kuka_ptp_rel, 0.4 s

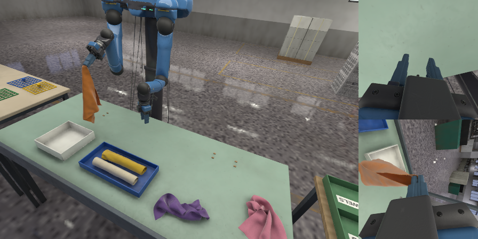R joints -34 20 135 -28 -103 -75, 534 -32 467, 82 0 -57, 57 0 82, 2. L joints 10 3 107 0 -110 -40, 441 280 142, 0 0 -100, -50 -87 0, 40. Torso joints 790. Base. Camera 1206 836 824, -75 -31 -58, -43 90 8

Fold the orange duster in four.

R: PTP_REL {A1 -1.57, A2 0.57, A3 -0.90, A4 -1.24, A5 -0.04, A6 0.77}
R: GRIP(0.9)
